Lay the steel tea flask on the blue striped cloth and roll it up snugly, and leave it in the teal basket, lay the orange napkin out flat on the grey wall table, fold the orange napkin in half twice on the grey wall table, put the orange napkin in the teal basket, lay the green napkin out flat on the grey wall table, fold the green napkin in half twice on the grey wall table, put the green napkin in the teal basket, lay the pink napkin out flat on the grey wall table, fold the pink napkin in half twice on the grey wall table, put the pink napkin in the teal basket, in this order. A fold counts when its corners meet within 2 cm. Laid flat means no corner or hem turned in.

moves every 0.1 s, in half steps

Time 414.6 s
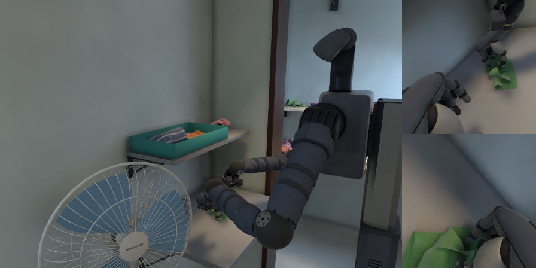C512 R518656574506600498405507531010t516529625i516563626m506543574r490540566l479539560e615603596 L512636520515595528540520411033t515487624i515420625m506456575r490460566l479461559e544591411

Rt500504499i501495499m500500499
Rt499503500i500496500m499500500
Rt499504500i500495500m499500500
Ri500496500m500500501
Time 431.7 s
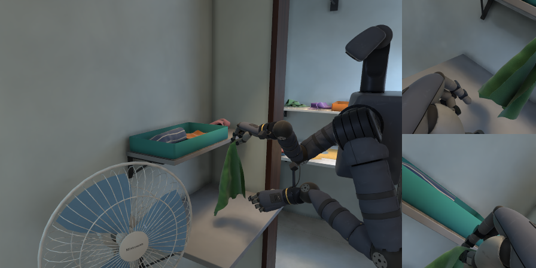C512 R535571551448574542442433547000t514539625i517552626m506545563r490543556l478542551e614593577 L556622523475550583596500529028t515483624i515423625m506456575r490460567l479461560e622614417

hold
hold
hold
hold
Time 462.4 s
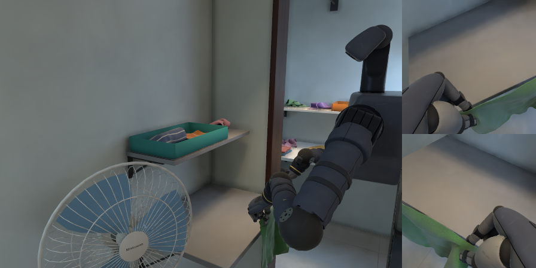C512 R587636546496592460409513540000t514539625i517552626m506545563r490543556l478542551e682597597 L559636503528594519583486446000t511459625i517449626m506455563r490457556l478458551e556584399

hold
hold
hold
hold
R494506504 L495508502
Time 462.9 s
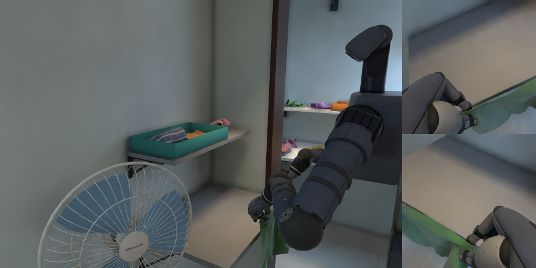C512 R587636547495592460409513540000t514539625i517552626m506545563r490543556l478542551e682597597 L559636503528594519583486446000t511459625i517449626m506455563r490457556l478458551e556584399

R488516508503500499500 L489516506
R482524512505502498500 L482524512500502500500
R477530515 L477530515
R475532516503502497500 L475532516
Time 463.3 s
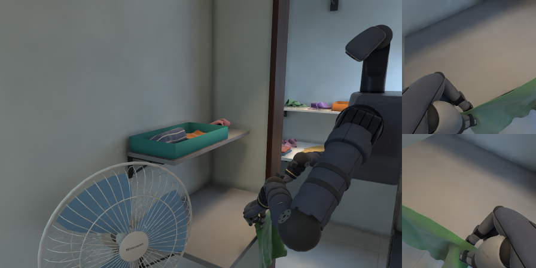C512 R583642550496593463410513542000t514539625i517552626m506545563r490543556l478542551e679599596 L555642506528594519583486445000t511459625i517449626m506455563r490457556l478458551e556586401

R474530518505502498500 L472530517501502503500
R473528520505500498500 L469528518
R471526519505500498500e474504501 L471526519500502500500
R469524520505502498500e472504500 L469524520500502500500
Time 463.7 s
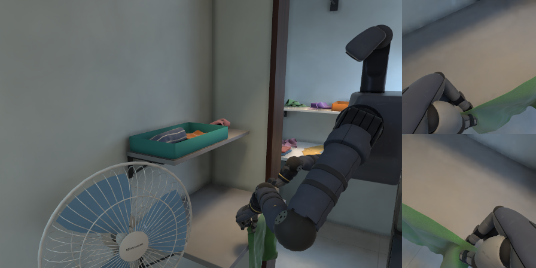C512 R577648554498594466411514543000t514539625i517552626m506545563r490543556l478542551e674601595 L548648510528594518582487444000t511459625i517449626m506455563r490457556l478458551e555589405

R468520522505502498500 L466522521500502500500
R466516521505502498500 L466518521500502500500
R466514521504502500500 L466514521
R463510522503502499500 L465510523
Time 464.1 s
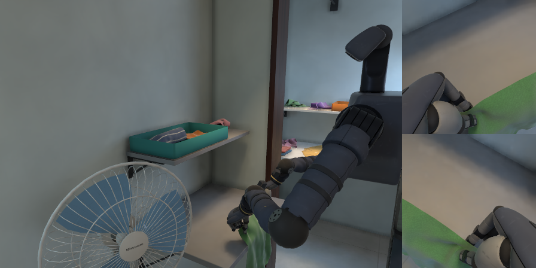C512 R569652559499595469411514544000t514539625i517552626m506545563r490543556l478542551e667602594 L541652515529594518581486443000t511459625i517449626m506455563r490457556l478458551e553590411

R463508524 L463508524
R463508524503500499500 L463506524500500500500
R465506525 L463506524e480496529
R463504522501502498500 L463506524e480496529
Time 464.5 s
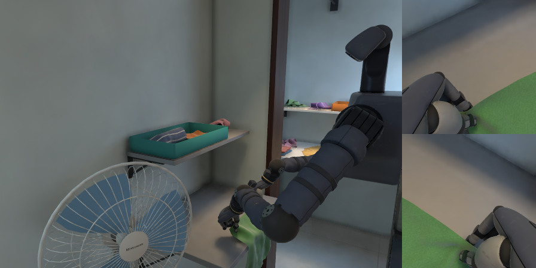C512 R561653564500596470412514545000t514539625i517552626m506545563r490543556l478542551e660602594 L532654520529594518581486443000t511459625i517449626m506455563r490457556l478458551e550591417

R463504524 L463504524500500500500e487500529
R463504524 L465504525
R463504524503500499500 L463502524500500500500
R463502524 L463502524
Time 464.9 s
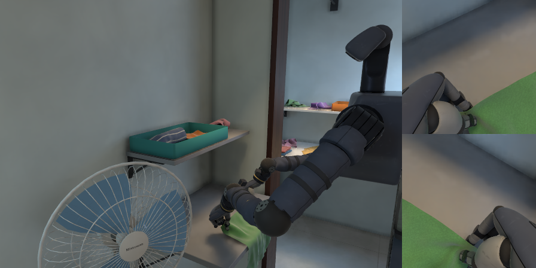C512 R552654569501596471412515545000t514539625i517552626m506545563r490543556l478542551e653601594 L524654526529594518581486442000t511459625i517449626m506455563r490457556l478458551e547591424

R463502524 L461504523
R463502524500502500500 L463502524500500500500
R463502524 L463502524498500499500
R463502524 L463502524
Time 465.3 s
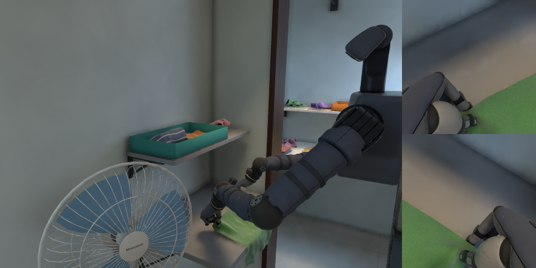C512 R544655575501596471412515546000t514539625i517552626m506545563r490543556l478542551e645600593 L516655531530594517580485442000t511459625i517449626m506455563r490457556l478458551e544590431

R463500524501500498500 L463502524
R462500526501502498500 L463500524500500500500
R463502524e464484499 L463500524
R463502524 L463502524500500500500
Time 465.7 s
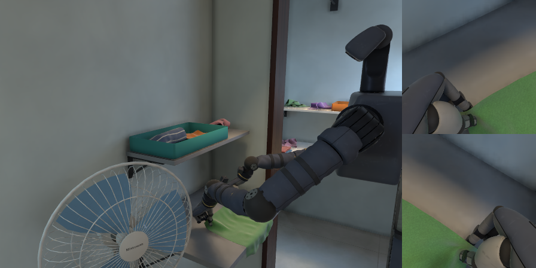C512 R536655580502596471413516546000t514539625i517552626m506545563r490543556l478542551e637597592 L507655536530594517580484442000t511459625i517449626m506455563r490457556l478458551e542589440

R465500525 L465500523
R471500519500500500500 L471500519500500500500
R480500512 L480498514
R491498507500502500500i502486495 L489500506
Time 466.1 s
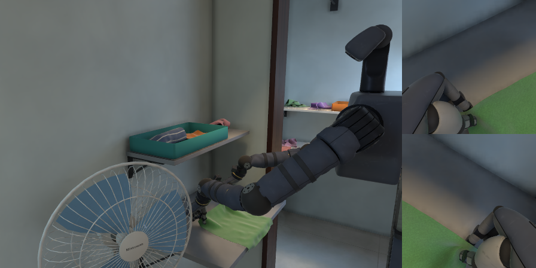C512 R530656584503596471413517546000t514539625i517552626m506545563r490543556l478542551e630595591 L502655540531594516580484442000t511459625i517449626m506455563r490457556l478458551e541588447

L497498501500500500500
hold
R500500500 L500500500
hold
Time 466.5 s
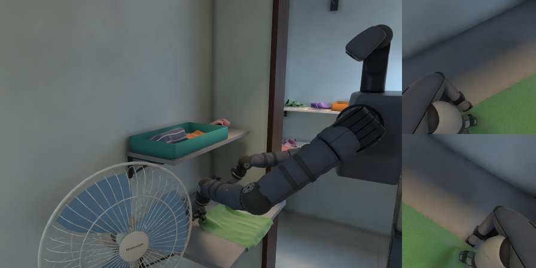C512 R530656584502596471413517547000t514538625i517551626m506545563r490543556l478542551e630595590 L501655540531594516580484442000t511459625i517449626m506455563r490457556l478458551e541588447

hold
hold
hold
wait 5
R497500503 L497500501
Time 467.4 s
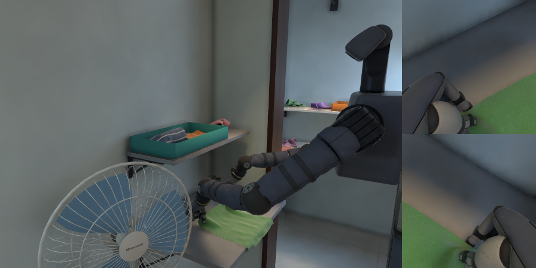C512 R530656584502596471413516547000t514538625i517551626m506545563r490543556l478542551e630595590 L501656540531594516580484442000t511459625i517449626m506455563r490457556l478458551e541588448

R492500505 L492500503498500499500
R486500509499498497500 L488500508
R482502512 L486502509496500500500
R480502512 L485504511
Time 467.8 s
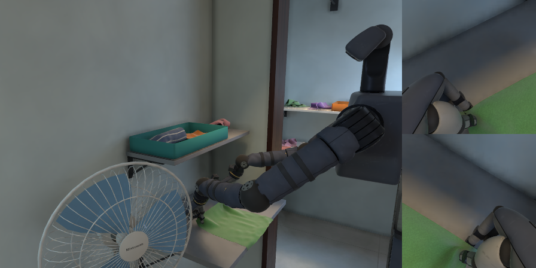C512 R527656586504595470413518546000t514538625i517551626m506545563r490543556l478542551e626593589 L499656541531594515580482442000t511459625i517449626m506455563r490457556l478458551e541587451

R482504512 L485504511497502501500
R482504512499500497500 L485504511496502500500
R482506512 L483506511495502502500
R482508512 L485508511495504502500
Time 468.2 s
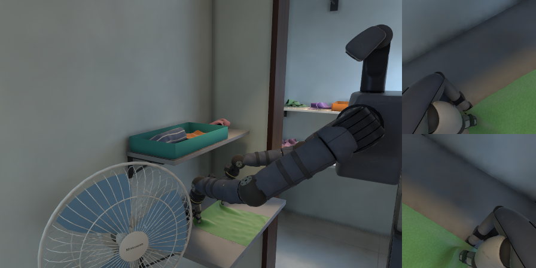C512 R523657589505595469413519546000t514538625i517551626m506545563r490543556l478542551e621591587 L495657544531595511579481442000t511459625i517449626m506455563r490457556l478458551e540586458

R485510511 L486510509496504500500
R488508508501500498500 L491508507496504500500
R493506506 L493506506
R497504503
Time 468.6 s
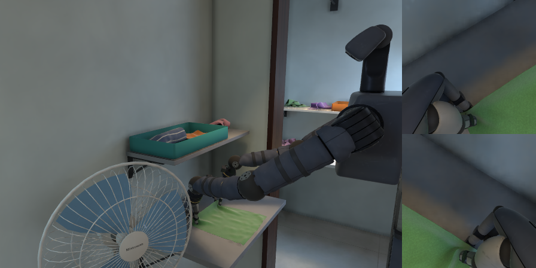C512 R520659591506595470413520546000t514538625i517551626m506545563r490543556l478542551e616589585 L493659545531595508578480440000t511458625i517449626m506455563r490457556l478458551e541585464

hold
hold
hold
R502500501498500499500
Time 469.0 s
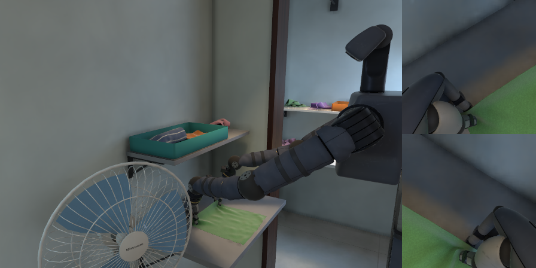C512 R520659591506595470413520546000t514538625i517551626m506545563r490543556l478542551e616589584 L493659545531595508578480440000t511458625i517449626m506455563r490457556l478458551e541585464

hold
R500500500
hold
L499502497
R504500501501500503500 L495504496501500503500
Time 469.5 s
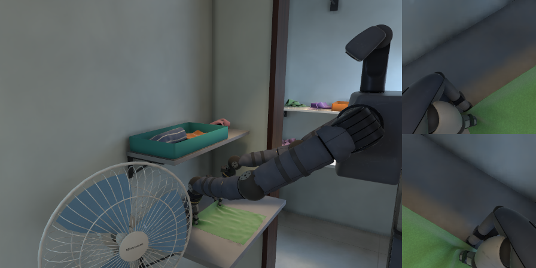C512 R520659591506595469413521546000t514538625i517551626m506545563r490543556l478542551e616589584 L493659545531595508578480440000t511458625i517449626m506455563r490457556l478458551e541585464

L495504496
R502502501501500503500 L498502499501500503500
R500502500501500503500 L498500499501500503500
R500502500501502503500 L498500499501500503500
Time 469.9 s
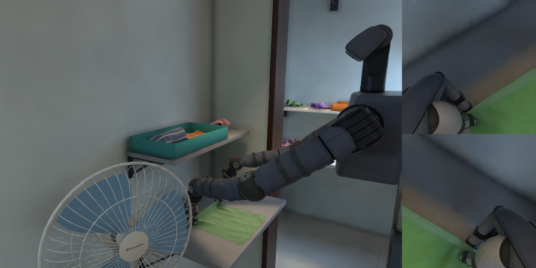C512 R521659591504595470413518546000t514538625i517551626m506545563r490543556l478542551e617590585 L492660545529595508578482440000t511458625i517449626m506455563r490457556l478458551e541585463

R492502503t503511496i502491497m500500502r500500501l500499501 L492502505t505490496i502511496m500500501r500500501l500501501
R484504509t502507498i501497499m500499506r500497503 L485504511502500501500t504495498i500504498m500501506r500503503
R481502510t502496499i499508500m500498508r500498505l501497505 L484502513t504506499i499493500m500499508r500503506l501503505
R486502508t501493500i498513501m500500506r500498508l501498506 L487502510t504510500i498487501m500501509r500501505l501502505
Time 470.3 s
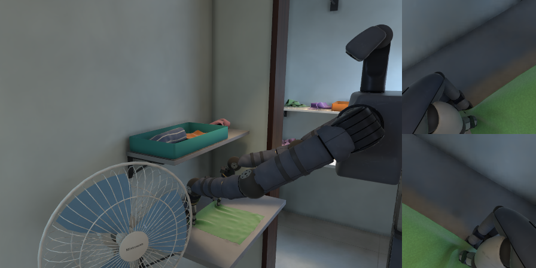C512 R518660592503595470413518547000t514537625i517552626m506544568r490540559l478540553e613588583 L490660547528596509578483440000t511461625i517449625m506456568r490460559l478460553e542584468

R490500505t501495499i498512499m500500506 L491502507t504508500i498489500m500500506r500500504
R492500505t500495500i498512499m500499503r500500504l500500503 L493502506t501506500i498487501m500501503l500500502
R494498504t500494500i498513499m500500502 L495500502t500506500i498485500r500500502l500500502
R499492504i499513499m500500501r500500501l500500502 L496492500t500505500i499484500r500500502
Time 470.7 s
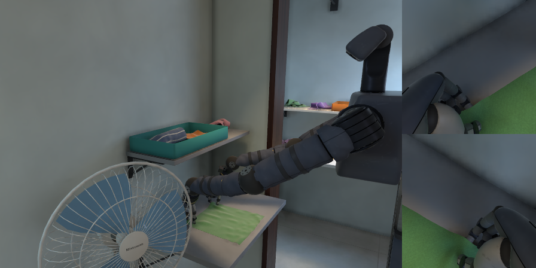C512 R516660593503595470413518546009t515530624i515566624m506543574r490540565l478539559e611586581 L488660548528596510578483440008t515470624i515438624m506456574r490460563l478461557e542583471

R502486505t500490500i500509500r500500501 L497488497t500508500i499482500r500500502l500500502
R503484503t500485500i500511501 L497484497t500514500i500483500r500500502
R515476495501500503500i500507502 L511474489501500503500t500513500i500492501e483498455
R532466484504500506500i500504501 L528464479502498507500i500499501
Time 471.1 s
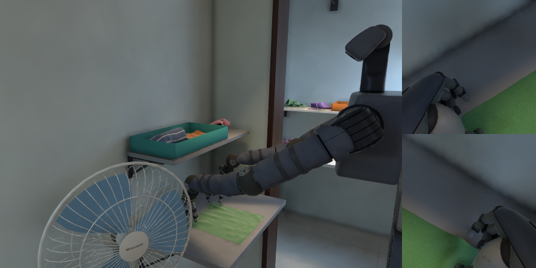C512 R517656594502596470413517547031t515516624i515580625m506543574r490540566l478539560e615587585 L488656547527596510578484440032t515483625i515417625m506456574r490460566l478461559e540583466

R544458476508502507500 L540460468501498509500
R550452470508502507500e573520543 L550454466503498508500
R553450469508502507500 L551450464505498508500
R555450470506502507500 L551450464505498510500
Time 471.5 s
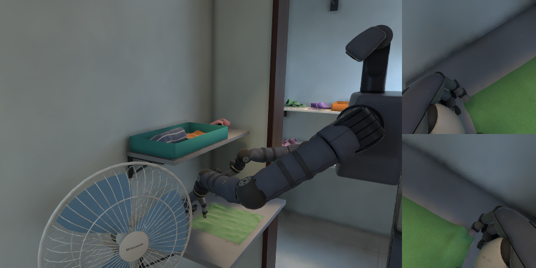C512 R528646588496597477413508549034t515513624i515580625m506543574r490540566l478539560e631592594 L498646540519597512580492441034t515486624i515419625m506456574r490460566l478461559e538584445

R553450469506502507500 L550448466503498510500
R553450469508502507500 L550448466503498510500
R546456475507502505500 L542456469503498508500
R525474486 L524476482
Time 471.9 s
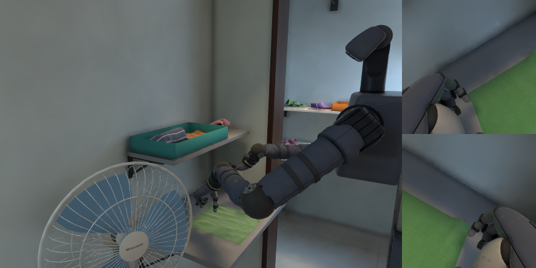C512 R539635582490598483414501551034t515513624i515580625m506543574r490540566l478539560e643594598 L508635532511598515582500443034t515486624i515419625m506456574r490460566l478461559e539583431

R506492496500500500500
hold
L497500501500500500500
R500500500 L502498501
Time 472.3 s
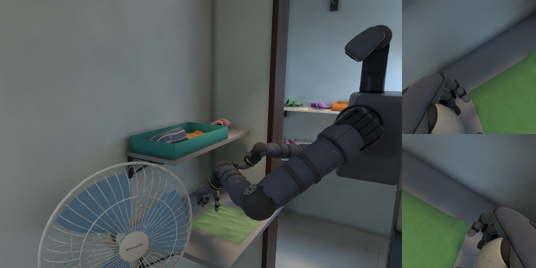C512 R540634582490598483414501551034t515513624i515580625m506543574r490540566l478539560e644594599 L508635532511598515582500443034t515486624i515419625m506456574r490460566l478461559e539583430

hold
R494504498 L500500500
R479520498501500496500
R466532500500500494500
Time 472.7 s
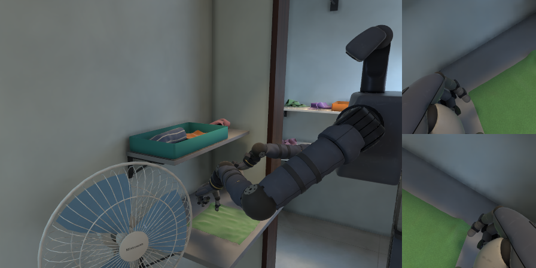C512 R538636582492598483414501551034t515513624i515580625m506543574r490540566l478539560e642594597 L509634531511598515582500443034t515486624i515419625m506456574r490460566l478461559e539583430

R460534497501500492500
R460532497501500492500
R463534496502500494500
R462534498502502494500
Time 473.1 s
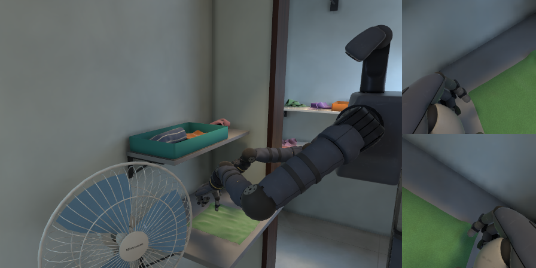C512 R529644581497599484414506551034t515513624i515580625m506543574r490540566l478539560e632594592 L508635531511598516582500443034t515486624i515419625m506456574r490460566l478461559e539583430

R462534498501502492500
R460532497501502492500
R460534497502500494500
R466532500501500496500
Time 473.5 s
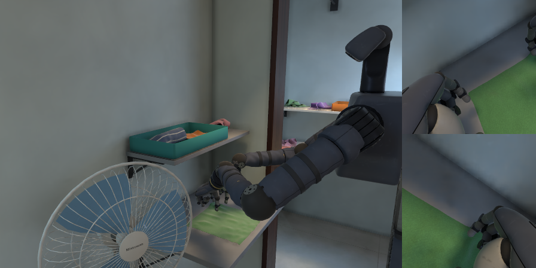C512 R521652581503599484415511552034t515513624i515580625m506543574r490540566l478539560e620593585 L508635531511598515582500443034t515486624i515419625m506456574r490460566l478461559e539583430

R485528505
R501524509
R506524511
R506518513
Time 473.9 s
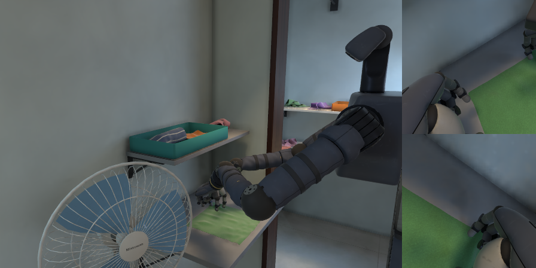C512 R519658582504599484415512552034t515513624i515580625m506543574r490540566l478539560e618593582 L509634532511598516582500443034t515486624i515419625m506456574r490460566l478461559e539583430

R509510516
R510502519e509496514
R512498520e510494519
R514498520
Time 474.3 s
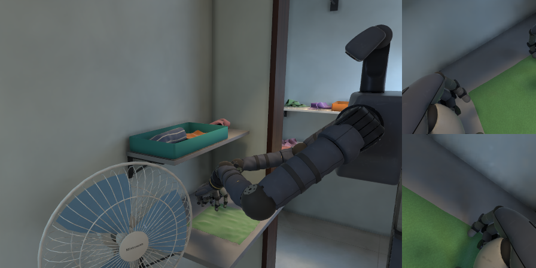C512 R521659586504599485415511552034t515513624i515580625m506543574r490540566l478539560e619592584 L508635531511598516582500443034t515486624i515419625m506456574r490460566l478461559e539583430

R514500520501500498500
R512500520
R512500520
R514500520
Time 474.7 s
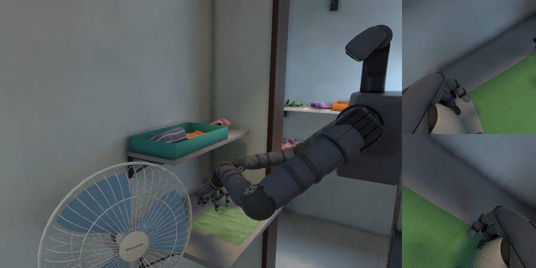C512 R524659591505599485415512552034t515513624i515580625m506543574r490540566l478539560e622592587 L508635531511598516582500443034t515486624i515419625m506456574r490460566l478461559e539583430

R513500522
R512500520
R512500520
R513496516
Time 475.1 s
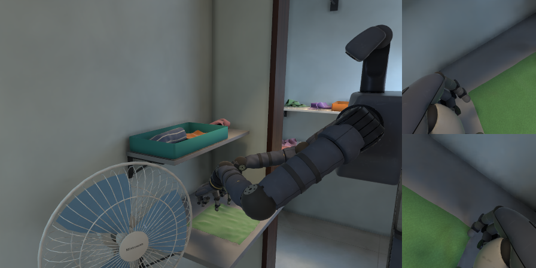C512 R527659595505599485416512552034t515513624i515580625m506543574r490540566l478539560e624592589 L509635531511598516582500443034t515486624i515419625m506456574r490460566l478461559e539583430

R516482502
R521470491
R522466487
R524466483
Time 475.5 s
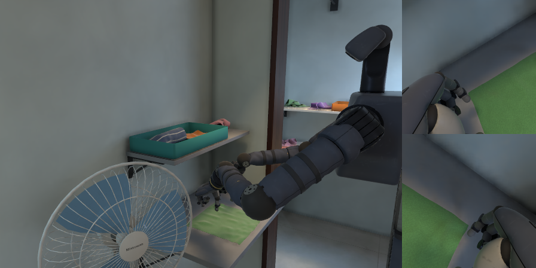C512 R531653594505599485416512552034t515513624i515580625m506543574r490540566l478539560e630592593 L509635531511598516582500443034t515486624i515419625m506456574r490460566l478461559e539583430

R533466470497500503500
R543466461496498505500
R546464458498498506500
R547464456496498505500
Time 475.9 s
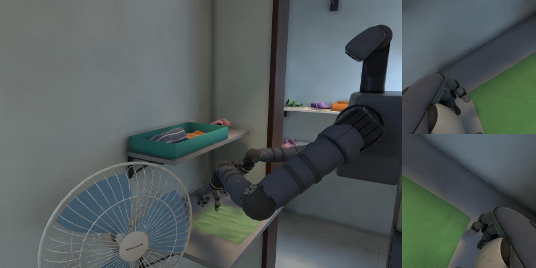C512 R539645587501599484415509551034t515513624i515580625m506543574r490540566l478539560e640594597 L509635532511598516582500443034t515486624i515419625m506456574r490460566l478461559e539583430

R547466456496498505500e545500517
R546466458496498505500
R547466456496498505500
R540470462496498505500
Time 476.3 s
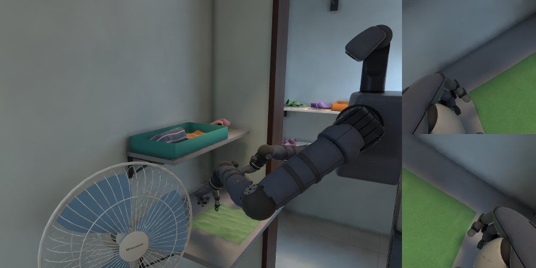C512 R550638577497598481414507550034t515513624i515580625m506543574r490540566l478539560e650595600 L508635531511598516582500443034t515486624i515419625m506456574r490460566l478461559e539583430

R521484478
hold
R498500499
hold
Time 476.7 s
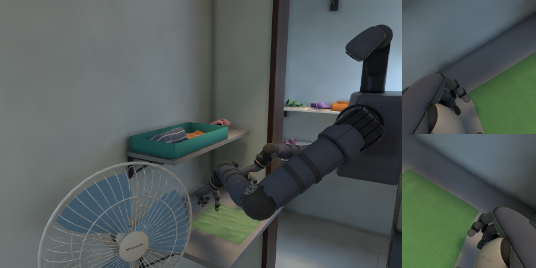C512 R553636574496598480413506550034t515513624i515580625m506543574r490540566l478539560e652595600 L508635531511598516582500443034t515486624i515419625m506456574r490460566l478461559e539583430

hold
R508502497500498500500 L511502494500502500500
R514504491 L523506485498504499500
R523508485501496498500 L535508475496506499500e503494475
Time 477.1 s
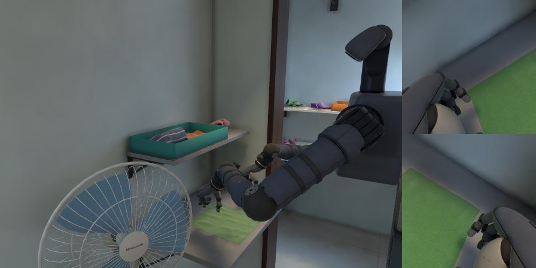C512 R554636573496598480413506549034t515513624i515580625m506543574r490540566l478539560e653595600 L511635530511598515581499442034t515486624i515419625m506456574r490460566l478461559e539583428

R529510481499494497500 L546510471497506497500e504494467
R532510478499494497500 L549512468497506497500
R532510478501494498500 L549512468497508497500
R530510477501494498500 L549512468497508497500
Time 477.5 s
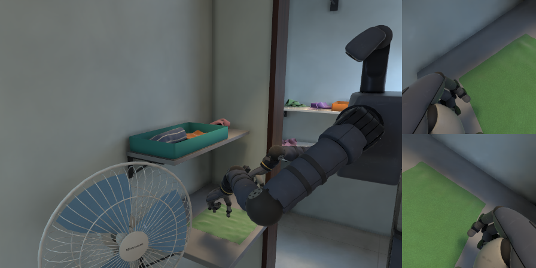C512 R561638569499598480411508545034t515513624i515580625m506543574r490540566l478539560e658596600 L521638523514598512578496438034t515486624i515419625m506456574r490460566l478461559e541582421

R530510479499494497500 L546512469497506497500
R531512480499494497500 L546512469495506496500
R531512480501494498500 L549512468495508496500
R531510480501494498500 L549512468497508497500
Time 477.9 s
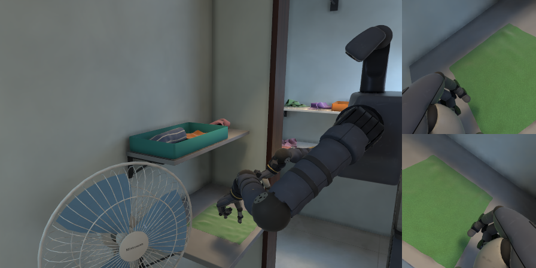C512 R568641564501598480409509541034t515513624i515580625m506543574r490540566l478539560e662597600 L532640516517598508575493434034t515486624i515419625m506456574r490460566l478461559e544582414

R530510479499494497500 L546512469497506497500
R524508483499494497500 L537510476497504497500
R518506488e509494504 L526508482499504497500
R508502495500498500500 L513504490
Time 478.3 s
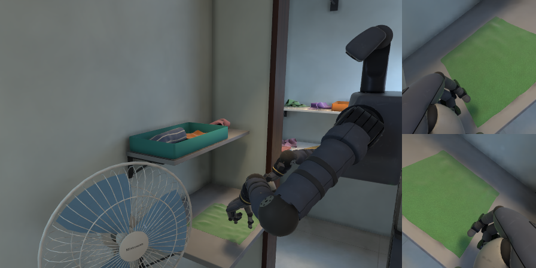C512 R573643560503598480408511537034t515513624i515580625m506543574r490540566l478539560e666597600 L541642510519598506572490431034t515486624i515419625m506456574r490460566l478461559e547582410

R503500499 L505502498
hold
hold
hold
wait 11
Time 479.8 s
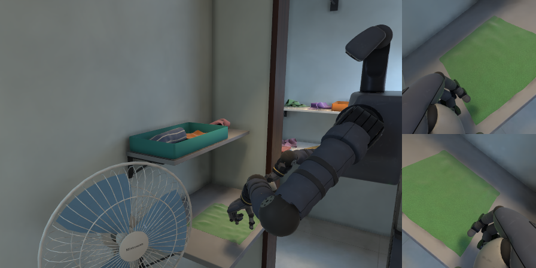C512 R574643560503598480408511537034t515513624i515580625m506543574r490540566l478539560e666596600 L541643510519598506572490431034t515486624i515419625m506456574r490460566l478461559e547582409

R500510500 L500508500
R498520499 L498520499498500499500
R498532499 L498532499
R498542499 L498540499e502510505
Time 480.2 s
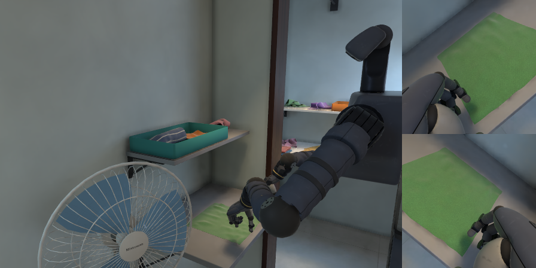C512 R573647560503598480408511537034t515513624i515580625m506543574r490540566l478539560e666597599 L541647510520598505572489431034t515486624i515419625m506456574r490460566l478461559e547583410

R498544499 L499544497
R496542499 L499542497
R498534499 L498534499
R501526498 L498524499
